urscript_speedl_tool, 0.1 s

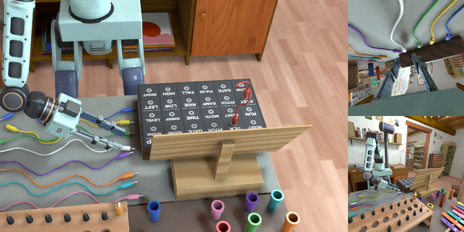R -118 881 667, 85 53 -3, 3 0 100, 41. Base. Camera 933, 4 76 65, 100 -5 0

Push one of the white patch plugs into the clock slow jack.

speedl(in_tool([0.042, 0.002, 0.033, 0.00, 0.00, 0.00]), a=5)
rq_move(219)
set_base([0.000, 0.000, 0.00])
